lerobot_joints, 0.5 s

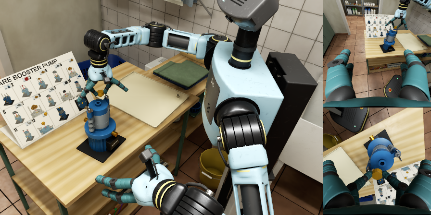R joints 87 28 -76 87 -94 102 -153, 506 -105 1063, -1 -1 -100, 86 51 -1, 112, tips 19 -92 115, 19 92 115, -19 18 130, -19 -18 131. L joints -20 40 66 132 -65 92 -116, 340 335 1182, 59 -68 -43, -73 -68 8, 112, tips 19 66 131, 19 -66 131, -19 -66 131, -19 66 131. Torso joints 742. Base. Camera 287 711 1670, -1 -78 -62, -100 -4 8
{"right_j1.pos": 86.7, "right_j2.pos": 28.4, "right_j3.pos": -76.2, "right_j4.pos": 87.3, "right_j5.pos": -93.6, "right_j6.pos": 102.4, "right_j7.pos": -152.6, "right_grip.pos": 100, "right_thumb_x.pos": 19.0, "right_thumb_y.pos": -91.9, "right_thumb_z.pos": 115.3, "right_index_x.pos": 18.6, "right_index_y.pos": 91.9, "right_index_z.pos": 115.1, "right_middle_x.pos": -18.6, "right_middle_y.pos": 18.1, "right_middle_z.pos": 130.4, "right_ring_x.pos": -18.6, "right_ring_y.pos": -17.8, "right_ring_z.pos": 130.5, "left_j1.pos": -20.1, "left_j2.pos": 40.1, "left_j3.pos": 65.8, "left_j4.pos": 132.4, "left_j5.pos": -65.4, "left_j6.pos": 91.7, "left_j7.pos": -115.9, "left_grip.pos": 100, "left_thumb_x.pos": 18.6, "left_thumb_y.pos": 66.1, "left_thumb_z.pos": 131.0, "left_index_x.pos": 18.6, "left_index_y.pos": -66.1, "left_index_z.pos": 131.0, "left_middle_x.pos": -18.6, "left_middle_y.pos": -66.1, "left_middle_z.pos": 131.0, "left_ring_x.pos": -18.6, "left_ring_y.pos": 66.1, "left_ring_z.pos": 131.0, "t1.pos": 742.2, "forward.pos": 0.0, "left.pos": 0.0, "turn_left.pos": 0.0}

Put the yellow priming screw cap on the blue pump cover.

{"right_j1.pos": 87.2, "right_j2.pos": 25.3, "right_j3.pos": -76.9, "right_j4.pos": 83.9, "right_j5.pos": -94.3, "right_j6.pos": 101.7, "right_j7.pos": -162.4, "right_grip.pos": 100, "right_thumb_x.pos": 19.0, "right_thumb_y.pos": -91.8, "right_thumb_z.pos": 115.3, "right_index_x.pos": 18.6, "right_index_y.pos": 92.4, "right_index_z.pos": 114.8, "right_middle_x.pos": -18.6, "right_middle_y.pos": 2.6, "right_middle_z.pos": 124.3, "right_ring_x.pos": -18.6, "right_ring_y.pos": -2.2, "right_ring_z.pos": 124.4, "left_j1.pos": -20.1, "left_j2.pos": 40.1, "left_j3.pos": 65.8, "left_j4.pos": 132.4, "left_j5.pos": -65.4, "left_j6.pos": 91.7, "left_j7.pos": -116.0, "left_grip.pos": 100, "left_thumb_x.pos": 18.6, "left_thumb_y.pos": 66.1, "left_thumb_z.pos": 131.0, "left_index_x.pos": 18.6, "left_index_y.pos": -66.2, "left_index_z.pos": 131.0, "left_middle_x.pos": -18.6, "left_middle_y.pos": -66.2, "left_middle_z.pos": 131.0, "left_ring_x.pos": -18.6, "left_ring_y.pos": 66.2, "left_ring_z.pos": 131.0, "t1.pos": 742.3, "forward.pos": 0.0, "left.pos": 0.0, "turn_left.pos": 0.0}
